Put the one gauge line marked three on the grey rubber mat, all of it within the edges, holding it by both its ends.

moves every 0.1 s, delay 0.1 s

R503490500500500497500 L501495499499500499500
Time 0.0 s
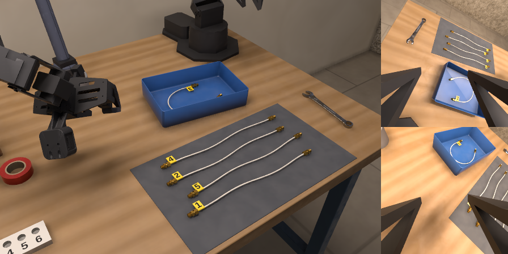C540 R461607388536575556593467484066 L540584470521572434430463438066

R503490501499498496500 L501497498499499501500
R505489503496495493497 L501500497501498504500
R507488506490488488500 L502506495503495511500
R510487512484480482496 L504513492506491518500
R513486517478472476500 L506518490508487524500
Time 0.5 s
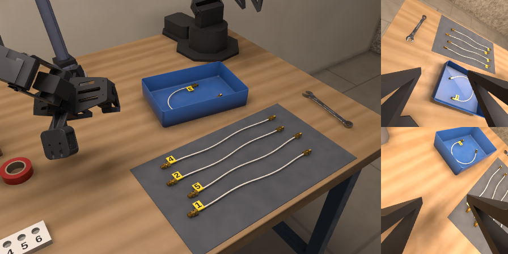C540 R462607388536576555593463490063 L540586469518574436433461437066

R515487520474466472497 L506522489510484528497
R517488522471463470500 L504525488512483531500
R519490523470461469497 L504525488513482533500
R519491526469460469500 L504525488514481533500
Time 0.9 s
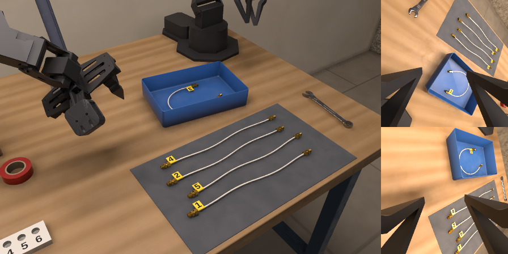C540 R464606393538579547576444533057 L541595467503585447457453423063

R519492528469460469497 L505525489514480533500
R519491530469460469500 L505524489514479532500
R519489532470459470497 L505523490514479531500
R520488534470459470500 L505523490515479531500
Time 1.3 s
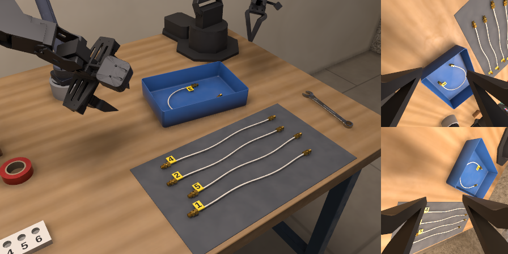C540 R469607401545581538531446578051 L541605465480590461493459409063

R520488536470460470500 L505523490515479531497
R519488536471462471500 L505521491515480529500
R517487535473465473497 L505518492514482526500
R515487530478471477500 L504513493511485522500
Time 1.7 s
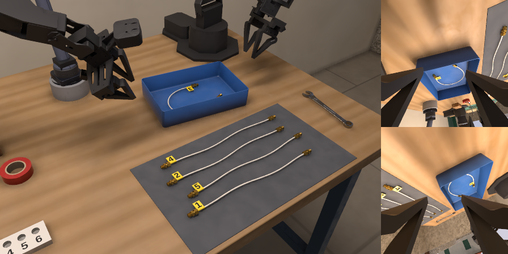C540 R474607411553578534477475594048 L542615463456585470526480406060

R512487523484479482500 L504508494508489516500
R510487515491487487500 L504503495504493510500
R507487509 L504499496502496505500
R506487506
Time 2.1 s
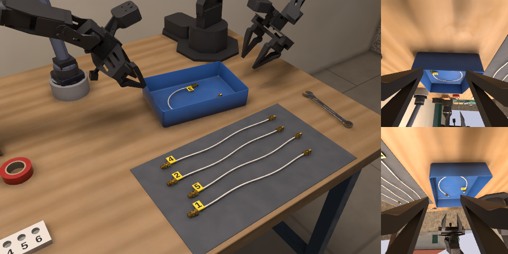C540 R476607418558575533449502586045 L542620462443577473541498409060

L504496496499498500500
hold
hold
R504488506 L503499496
R505489508 L501505495498498499500
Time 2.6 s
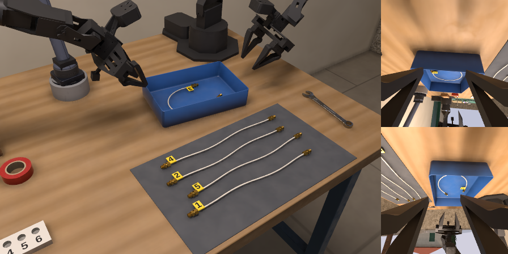C540 R477607418559574533448504585045 L542620462441576473542500409060

R506490512502498497500 L498515493497498499500
R508490517503498497497 L493526492496499500500
R509491520504498497500 L487532490495500501500
R510492521504498498500 L484532489495500501500
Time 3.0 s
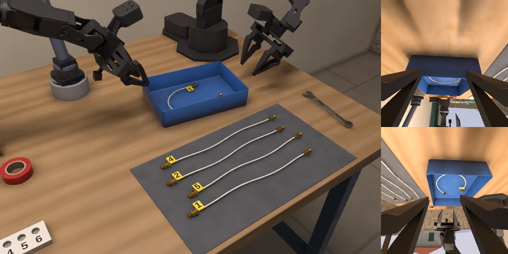C540 R478608420558574534447503585042 L541625460442576470543497410060

R510492521 L482524489
R510492519503497497500 L482514491
R509492518504498497500 L483506491
R509491518504498498500 L484501492
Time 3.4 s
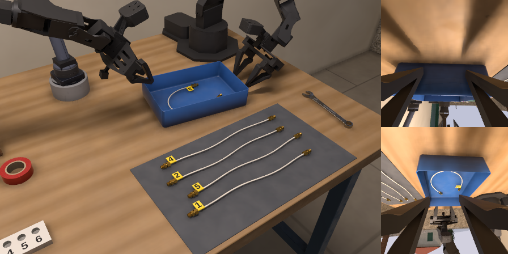C540 R479609425557573537445501584042 L536633457442575468543495410060

R509490518504498498497 L485499492499500500500
R508490518 L485498492
R508490518503498497500 L484497492
R508490518504498497500 L485495492
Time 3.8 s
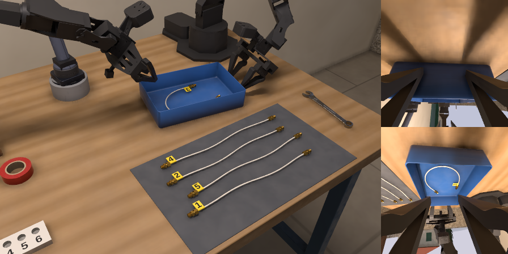C540 R481610429556573539444498583039 L532634455442575468544495410060

R508490518504498498500 L486495492
R508490518504498498500 L487494492
R508490518504498498500 L487494492
R508490520504498497497 L487494493
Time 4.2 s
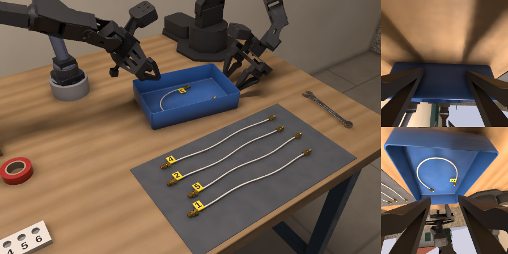C540 R483612433555572542443496582039 L528634454442575468543495410060

R508490521504498497500 L491491494
R509491522504497498497 L496486497
R510490523504497498500 L502476499
R511491523505497498500 L507466501498500500496
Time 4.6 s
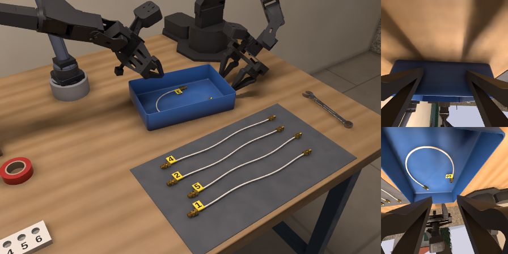C540 R485613438554571545442493581035 L526632453442575468544496410060

R511491523505498498500 L508458498499499498500
R512493522506498498496 L506454494501497496488
R514496521506497498500 L499464486506495492500
R518501519508496499500 L490481478512493488486
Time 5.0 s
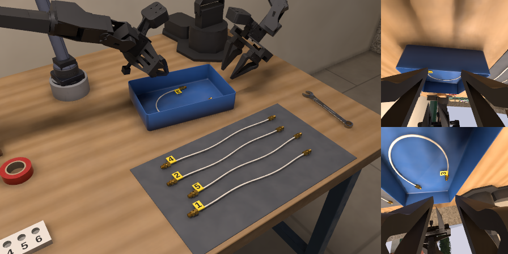C540 R488615443552570549440489580031 L527622453443576469546499411045

R521504518509496500500 L484497471516490485500
R523506516510497501497 L481507467517488482492
R523503511510498500500 L483510468515488483500
R521499507508499500500 L486509474511491485500
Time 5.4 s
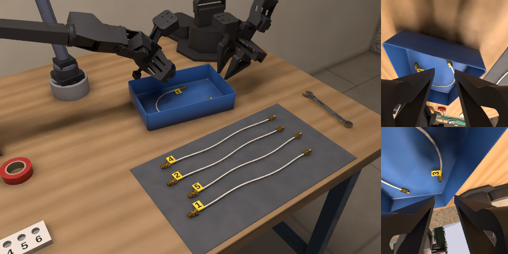C540 R492621450548567557437481575028 L522622446458589480559510420028

R516493504506499499500 L492504481506495490500
L497500487
L500497491499499497500
hold
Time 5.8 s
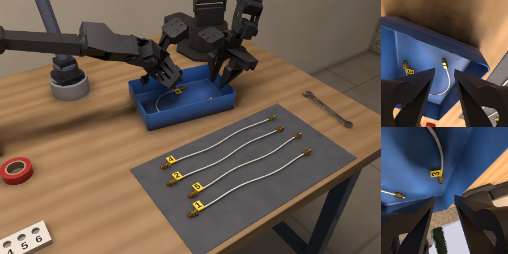C540 R495624451545566560436477573028 L519625442468594487565511424028

hold
R508486501 L498496492497499500500
R509489503500501496500 L496498491496498502503
R511493508499500496500 L493502490495497504500
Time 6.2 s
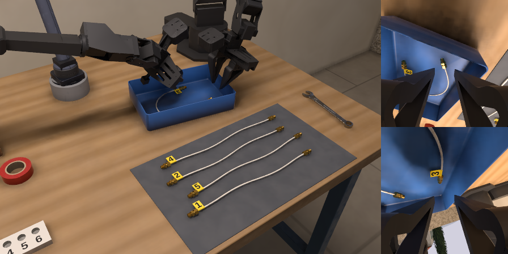C540 R495624451545566561436476573028 L519625441469594486565510425028

R512497513497500495500 L490507490495496505500
R511500519 L489512492496496505500
R509502522 L488515493497497504500
R507500520500498497500 L489514495
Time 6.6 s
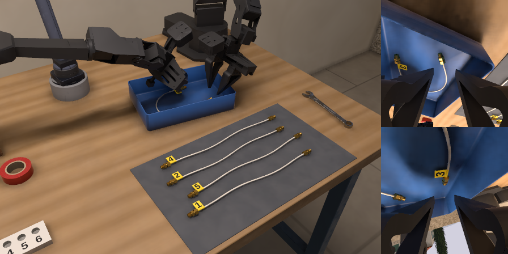C540 R499628453547567558436480575028 L517628439465592481568510428031

R506497515 L490512496
R506492510 L493508497
hold
hold
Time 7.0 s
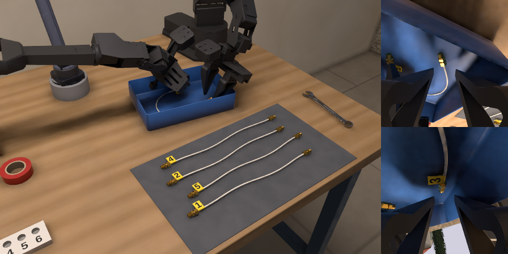C540 R500632456546568557436481574028 L515632438464591480569511428031

hold
hold
R501486505 L497499501
R500488505 L497500503
R498491504 L497502505
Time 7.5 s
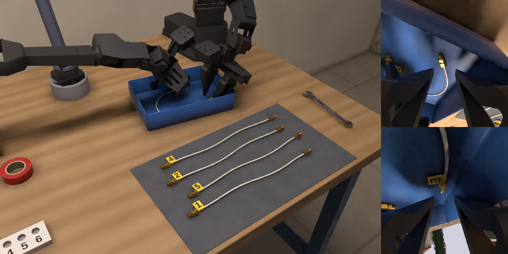C540 R500632457546567558435481574028 L515633438464591480569511428031

R497494503501500497500 L498503504
R497494503 L499504503
R499490504 L499505501498500500500
R498493504 L499505500
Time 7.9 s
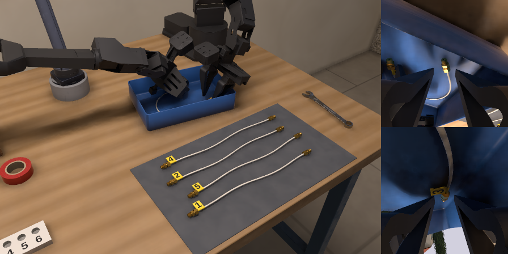C540 R499635456547567557436481574028 L514635440464591480568511428031

R498495504501499498495 L499505499499500500495
L499505500
R497496504501499499486 L498505501500500500483
R497497504 L498505501
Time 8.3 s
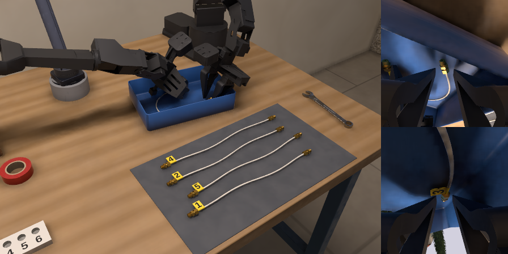C540 R499636456548566558436482574018 L514636439465591478568509428021

R498496504500499500487 L498504502501500501484
hold
hold
R498497503
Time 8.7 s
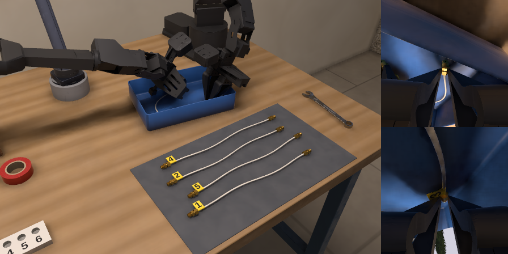C540 R499636456548566558436481574009 L514636439464591478569509428010

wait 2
R499494503 L498500502
R499489503 L498496503
R499480503 L498489503
R499470502 L498480502
R501456501 L500469499
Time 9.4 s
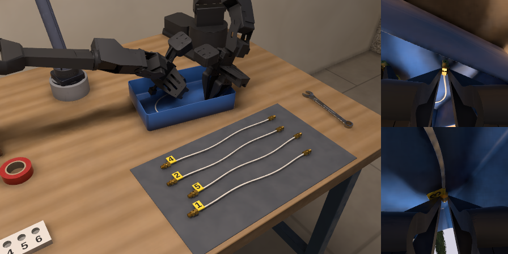C540 R499636456547567558436481574009 L514636440464591479569511428010

R504441499501500496500 L502460493497500499500
R508425496 L504453486496499499500
R513413492503501491500 L506449480496498499500
R516413484502502491500 L507448472495497500500
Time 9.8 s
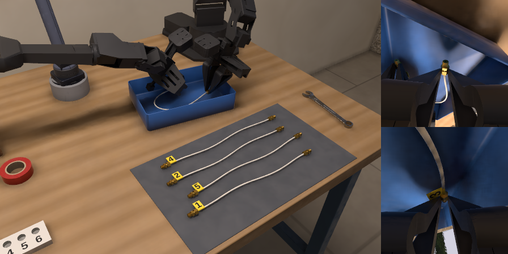C540 R497632456544570556436480574009 L514628440464591481569513429010

R518418474502504490500 L509450465495496500500
R519428462501505490500 L511457456494495500500
R520437453500505490500 L514465447494494500500
R520450443499505491500 L517477440494494500500
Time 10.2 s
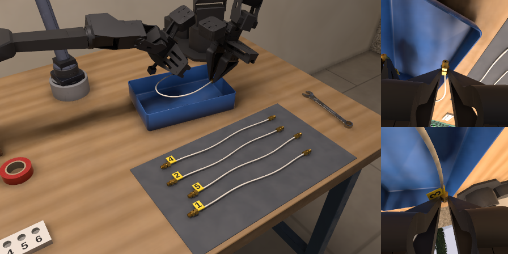C540 R501617451548568555437483575009 L516615432464591478572511431010

R519462436498505492500 L519484435494494500500
R518467432499506492500 L520489431494494500500
R518469431499506492500 L520492430494493500500
R517473431499506492500 L519494431494493500500
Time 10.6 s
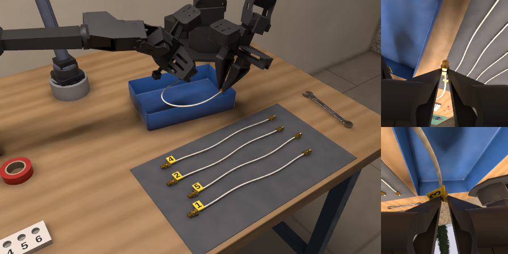C540 R506612433553568551439489579009 L521611413465589472576509435010

R517478432498506492500 L518495432494493499500
R517483433498506492500 L518497432493494499500
R518485434498506492500 L517499432493494499500
R517486436498505493500 L516500432494494500500
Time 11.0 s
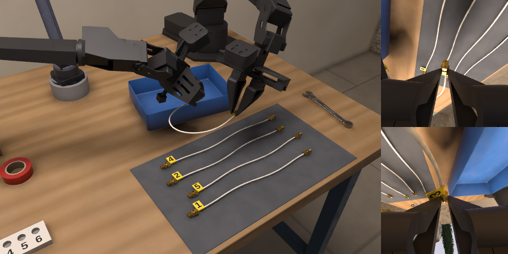C540 R511614412558568545443494582009 L527613393468588466580506441010

R516490437499505493500 L515502434494494500500
R514499443499505494500 L513506441494495500500
R512510450499505495500 L510510449494496499500
R510516460499504497500 L507512458495497499500
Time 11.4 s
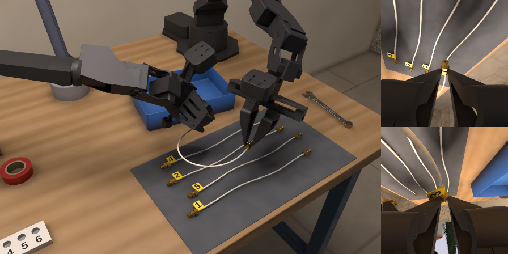C540 R516615393563566541447499585009 L532617373470587461584505446010

R508516469499503497500 L505512465495498499500
R507510478499502497500 L502508473
R506504484 L499502480496499500500
R505498490 L498495486
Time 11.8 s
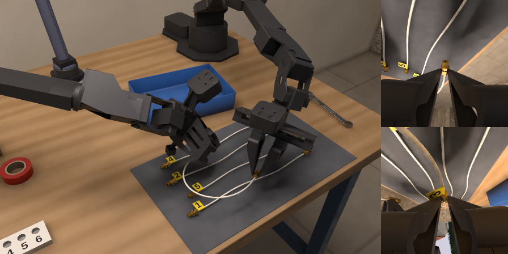C540 R518623382565566538449501586009 L535625363472586458586503448010

hold
hold
hold
R504491495 L496488494
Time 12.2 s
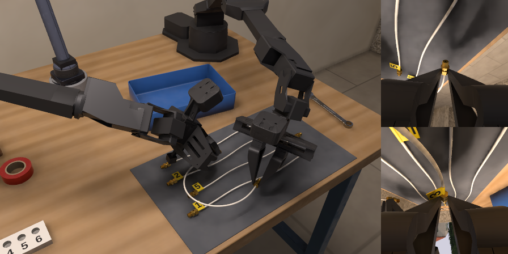C540 R518625380565566537450501586009 L535628360472586458586503449010

R505494494500502498500 L494491493
R505501492501503498500 L492496493496500499500
R506506490501504499500 L489501492
R506508489 L488505494497500499500
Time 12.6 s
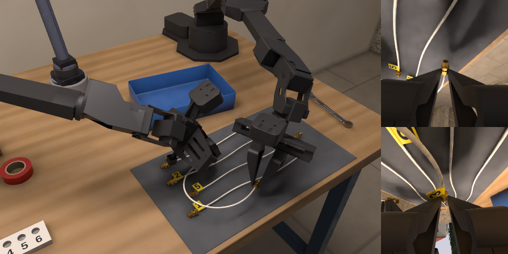C540 R518627380565566537450501587009 L534628360472586457586503449010

R505508490501503499500 L488507494
R505504492 L491507496
R505501494 L494505496
R505498495 L496502497
